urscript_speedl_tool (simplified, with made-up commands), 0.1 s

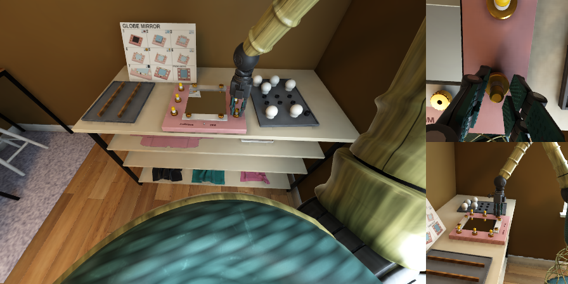R 111 457 541, 0 100 1, 96 1 -27, 28. Base. Head -19 52. Camera 521, 0 79 61, 100 0 0

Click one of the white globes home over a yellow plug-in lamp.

speedl(in_tool([0.001, 0.000, -0.032, 0.00, 0.00, 0.00]), a=5)
rq_move(192)
set_base([0.000, 0.000, 0.00])
set_head([0.00, 0.00])
